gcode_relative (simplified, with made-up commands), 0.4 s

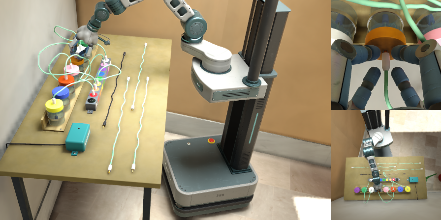R 716 -198 137, 48 -14 -86, 79 50 36, 31, tips 0 -24 158, 24 0 158, 0 26 157, -25 0 158. Base. Camera 734 1453 1049, -23 -76 -61, -97 24 6

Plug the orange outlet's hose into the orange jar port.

G91 G1 X-0.2 Y-1.0 Z-2.1 A-0.4 B0.2 C0.5 S15.4
M100 (thumb) 0.0 11.2 -0.1
M100 (index) -11.5 0.0 -0.4
M100 (middle) 0.0 -9.8 0.0
M100 (ring) 11.3 0.0 0.2
